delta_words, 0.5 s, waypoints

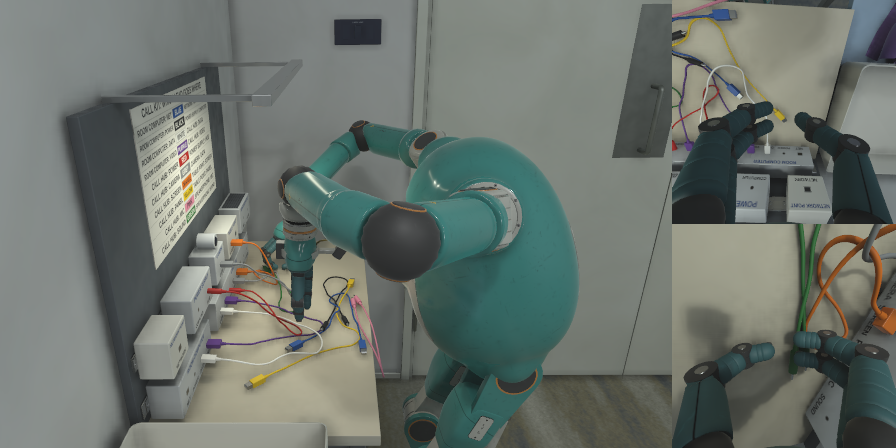R -173 673 1313, -32 93 -18, -81 -36 -46, 18, tips 0 -18 130, 12 17 130, -12 17 130. L -72 500 821, -4 100 0, -1 0 -100, 23, tips 0 20 145, 12 -20 146, -12 -19 147. Base. Camera 682, 0 38 93, 100 1 0

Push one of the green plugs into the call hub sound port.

R right 6 up 24 away 16 tipaway 10 tipright 13 open 2t500499500i500500500m500500500 L left 1 up 1 tipaway 0 open 1t500500500i500500500m500500500 B500500500
